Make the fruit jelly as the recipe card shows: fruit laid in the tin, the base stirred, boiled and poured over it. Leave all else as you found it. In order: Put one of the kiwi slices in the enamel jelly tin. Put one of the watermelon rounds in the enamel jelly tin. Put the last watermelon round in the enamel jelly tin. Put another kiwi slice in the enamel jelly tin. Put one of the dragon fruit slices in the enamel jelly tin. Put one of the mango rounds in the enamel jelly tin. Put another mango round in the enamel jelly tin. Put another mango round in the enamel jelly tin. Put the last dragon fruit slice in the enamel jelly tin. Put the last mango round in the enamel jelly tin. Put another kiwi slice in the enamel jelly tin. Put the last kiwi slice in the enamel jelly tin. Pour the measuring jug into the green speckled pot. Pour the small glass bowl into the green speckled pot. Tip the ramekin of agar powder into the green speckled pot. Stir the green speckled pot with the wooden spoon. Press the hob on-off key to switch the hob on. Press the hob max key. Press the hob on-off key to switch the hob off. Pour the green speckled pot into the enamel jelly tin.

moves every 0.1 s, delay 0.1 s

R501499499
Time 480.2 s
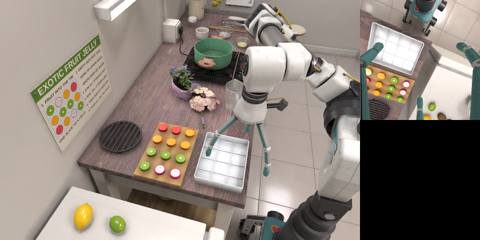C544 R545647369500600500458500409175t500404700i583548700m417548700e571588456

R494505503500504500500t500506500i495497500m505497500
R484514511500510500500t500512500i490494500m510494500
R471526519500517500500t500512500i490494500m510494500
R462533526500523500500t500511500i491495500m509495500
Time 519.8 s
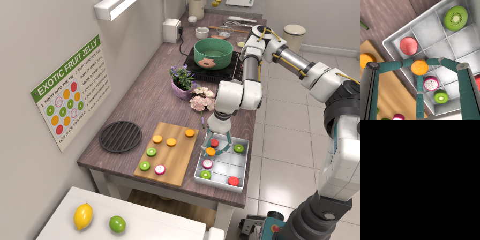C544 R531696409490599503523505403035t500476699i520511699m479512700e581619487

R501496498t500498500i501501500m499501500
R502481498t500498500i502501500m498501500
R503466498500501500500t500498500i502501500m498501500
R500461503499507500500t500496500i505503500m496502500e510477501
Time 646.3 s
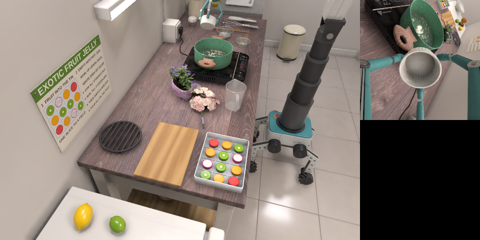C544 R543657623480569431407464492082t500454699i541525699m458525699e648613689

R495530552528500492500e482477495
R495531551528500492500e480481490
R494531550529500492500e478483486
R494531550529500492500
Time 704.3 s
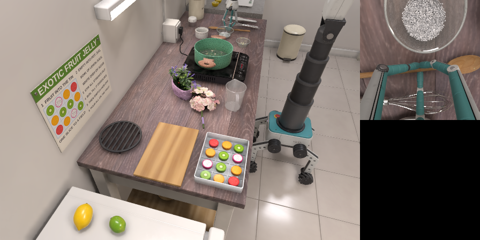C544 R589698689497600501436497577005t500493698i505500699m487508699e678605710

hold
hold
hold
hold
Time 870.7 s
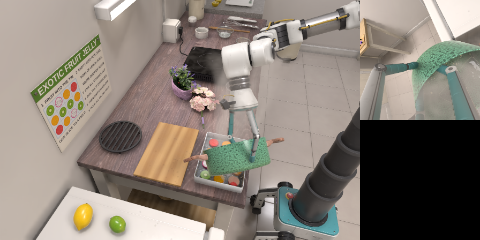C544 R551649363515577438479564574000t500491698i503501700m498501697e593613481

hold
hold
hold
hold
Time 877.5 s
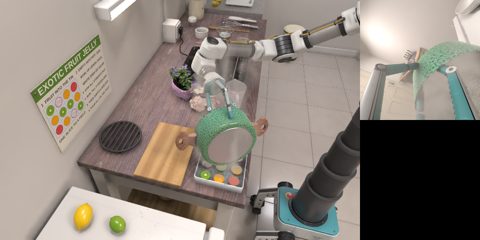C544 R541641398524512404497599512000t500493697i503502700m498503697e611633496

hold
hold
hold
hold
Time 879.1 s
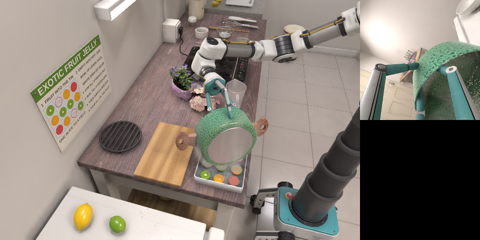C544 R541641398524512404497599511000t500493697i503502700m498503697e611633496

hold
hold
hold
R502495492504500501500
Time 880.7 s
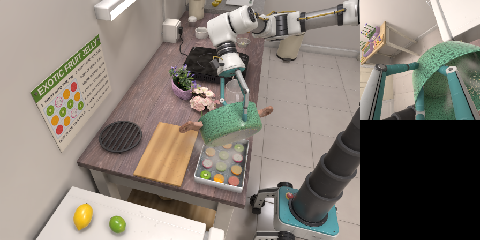C544 R549633395520567429472574562000t500492697i503502700m498503697e601610505

R509482561510491509500
R509482561510491509500
R510482560511490510500
R509482560511490510500
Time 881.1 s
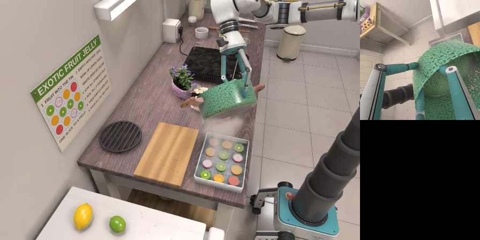C544 R552628418520576439458563565000t500492697i503502700m498502697e606603516

R509481560511491510500
R509482560511491509500
R510482560511491510500
R510482560511491510500e522473530
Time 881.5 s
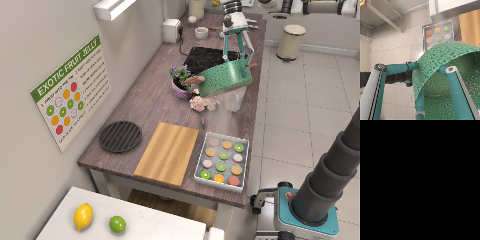C544 R555623440517585450444550566000t500492697i503502700m498502697e612596526

R510482560511491510500e525466532
R510482560511491510500e528463532
R510484560511491510500e529465529
R510489560511491510500e532475527
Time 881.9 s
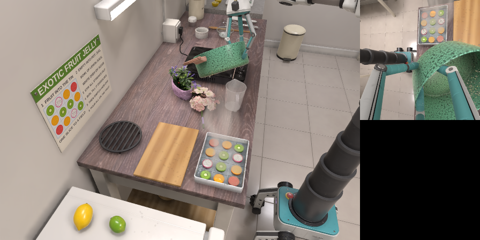C544 R557619463512592461432536564000t500492697i503502700m498502697e621585537

R511495560511491510500
R511503560511491510500
R510509560511491510500
R510514559511491510500
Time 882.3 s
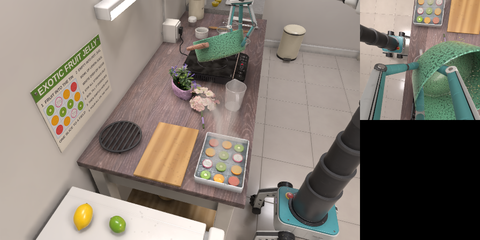C544 R560621485505596473422521560000t500492697i503501700m498502697e633582545

R510516558511491510500
R511517557511491511500
R511517557511492511500
R511517558511492511500
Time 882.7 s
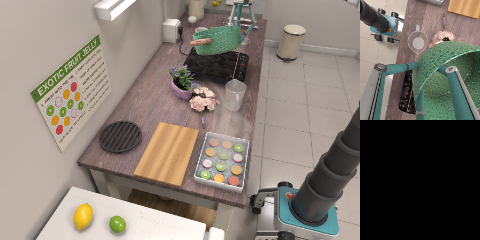C544 R563628507497599484415506552000t500491697i503501700m498502697e646584551

R510518558511492511500e548502514
R510521556510491510500e547500512
R510526553510492510500e545503509
R509533548509493509500
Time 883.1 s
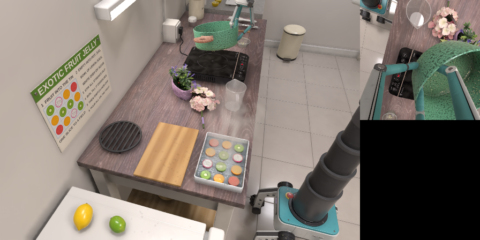C544 R566637528488599494410492543000t500491697i503501700m498502697e661585555

R508540543509494509500
R507545539508494508500
R507548536507494508500
R507548534507495508500
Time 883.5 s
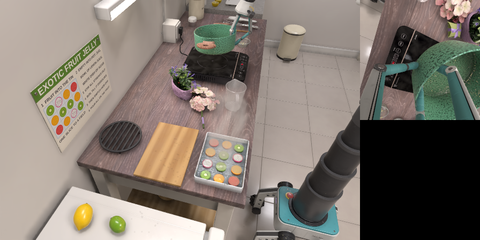C544 R567653544481598501408482535000t500491697i503501700m498501697e672587557

R507547532506495508500
R506540524505496507500
R504531515
R502517506
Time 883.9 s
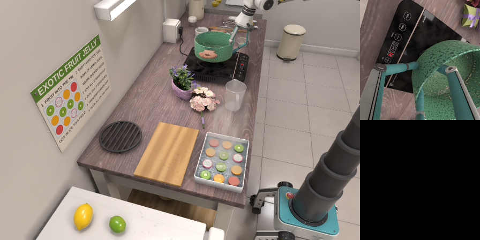C544 R569669554476597504408476529000t500491698i503500700m498501697e678590556

R501506501502500503500
hold
hold
R501495498501500503500
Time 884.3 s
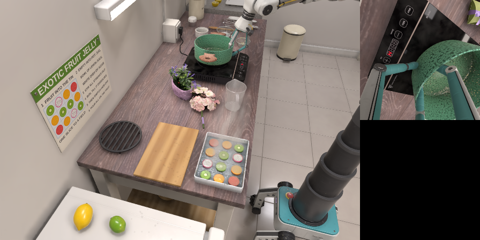C544 R569672555475597505408475529000t500491698i503500700m498501697e678590556

hold
R501496498501500504500
hold
hold
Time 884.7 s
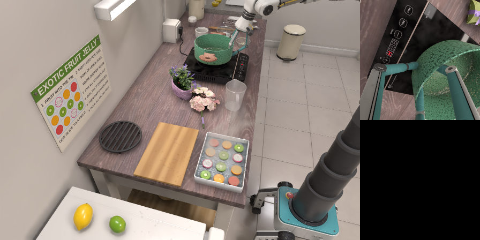C544 R569671555474596505408473529000t500491698i503500700m498501697e679590556

hold
hold
hold
R501495498
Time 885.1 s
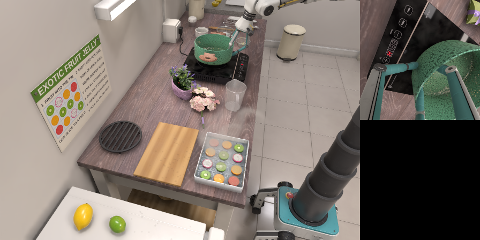C544 R569672555474596505408473529000t500491698i503500700m498501697e679590556

R500494498
hold
hold
hold
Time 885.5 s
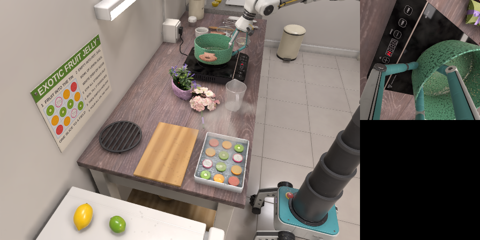C544 R568671555474596505408473529000t500491698i503500700m498501697e679590556

R502503499502500502500
R502510499503500502500
R503515500503500501500
R502515500503500501500
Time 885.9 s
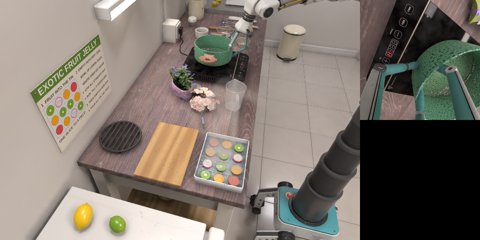C544 R569675555474596507408473528000t500491698i503500700m498501697e678591556

R502512500
R502509499502500502500
R501503498
R501500498
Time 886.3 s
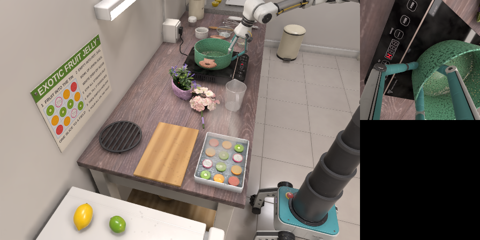C544 R569679556475596509408473528000t500491697i503501700m498502697e678593556

hold
hold
hold
R501496499501500502500
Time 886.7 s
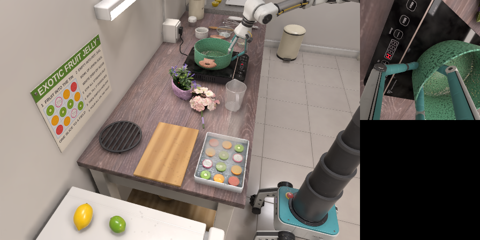C544 R569679556475596509408473528000t500491697i503501700m498502697e678593556

hold
hold
hold
R501496498
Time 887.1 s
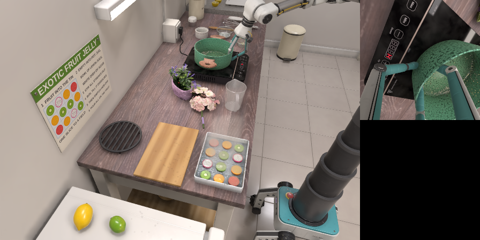C544 R569679556475596509408473528000t500491697i503501700m498502697e678593556

hold
Rm535479477
Ri460477472
Ri461477472m534479477
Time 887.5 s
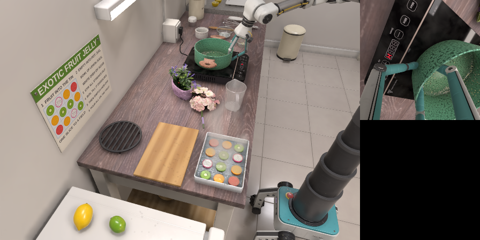C544 R569679556475596509408473528000t500491697i503500700m498501697e678593556

R501499499500500500500t500527488i466480476m528482481
R500501499500500499500t500509496i489493490m507494493
R500501499499500499500t500488501i516508499m482508502
R499501499499500499500t500481502i527513501m473513503
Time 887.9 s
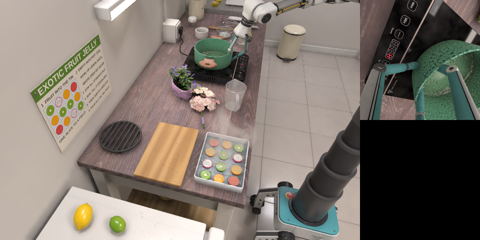C544 R569679556477597508407475528009t500486697i508503697m491505696e677593556

R499500499499500498500t500479503i529515503m470514505
R499499499499500497500t500489501i516509501m479511502
R498498499499501497500t500498500i503503500m490506501
R498497499499501497500i497499500m497503501
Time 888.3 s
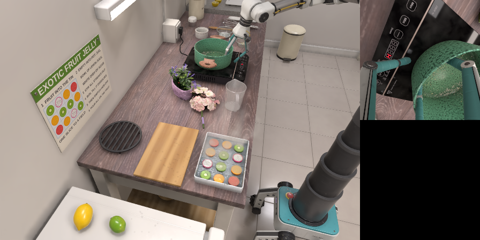C544 R568679556479598507407478529056t500470699i531515700m465518700e674594556

R499497499499500497500i496499500m506498500
R499497499499500497500m508496500
R500492500i498500500m508496499
R501481499
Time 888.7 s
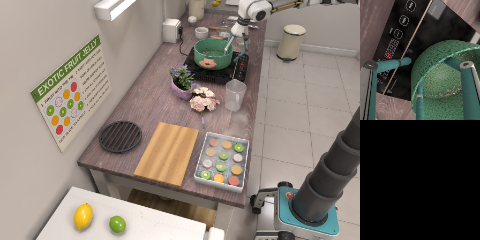C544 R568679556483598506406482529049t500471699i527514700m472515700e672595555

R502466498i499500500
R503452497i499500500
R506444496m501500500
R513443494i499500500m502500500
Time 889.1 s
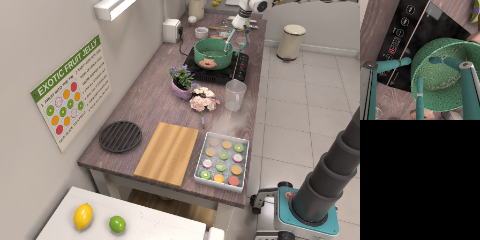C544 R569665556483598506406482529047t500471699i526514700m474515699e673591556

R526450491
R541462487
R551472484
R555477482
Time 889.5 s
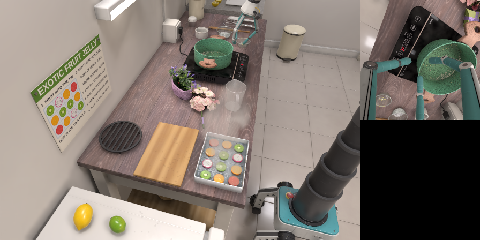C544 R580650552483598506406482529046t500471699i526514700m475515699e685583557

R549481483
R540484485499500499500
R527489490
R514494494
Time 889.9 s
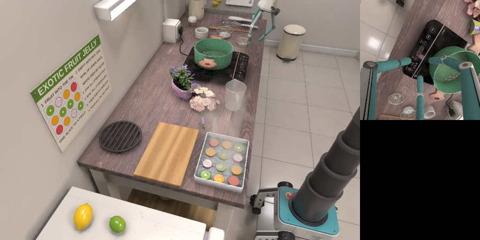C544 R595645547483598506406482529046t500471699i526514700m475515699e699574556

hold
R501499498
hold
hold
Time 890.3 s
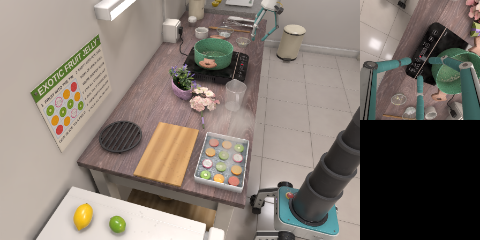C544 R597645547483598505406482529046t500471699i526514700m475515699e700574556

hold
hold
hold
hold
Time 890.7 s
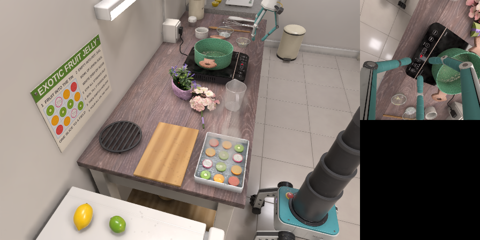C544 R597645547483598505406483529046t500471699i526514700m475515699e700574556

hold
hold
hold
hold
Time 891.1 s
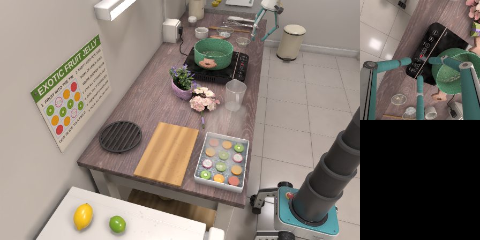C544 R597645547483598505406483529046t500471699i526514700m475515699e699574556

hold
hold
hold
hold
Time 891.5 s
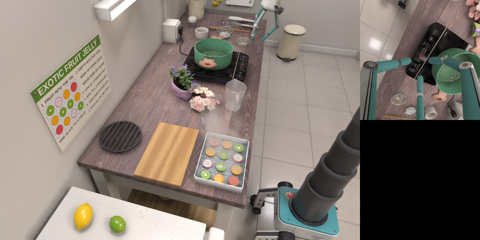C544 R597645547483598505406483529046t500471699i526514700m475515699e699574556

done
